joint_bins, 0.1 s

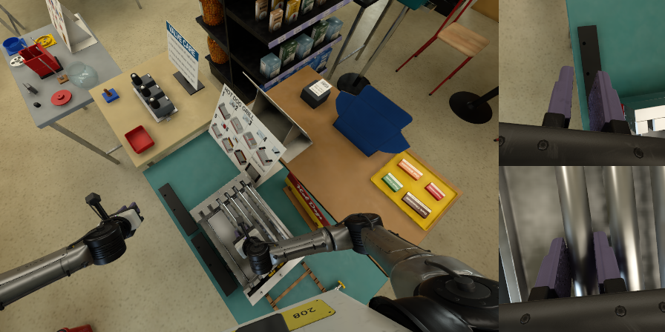R joints 15 24 -88 109 -18 -73 -108, 250 3 139, 54 21 -82, 37 -93 0, 25. L joints 76 67 -123 127 9 -59 -78, 417 330 300, 62 6 -78, 10 -100 0, 20. Torso joints 619. Base. Head -17 69. Camera 213 -16 942, 34 -11 -93, -29 -96 0

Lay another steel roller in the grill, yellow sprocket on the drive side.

128 128 128 127 128 128 128 0 128 128 128 128 128 128 128 53 128 128 128 128 128 128
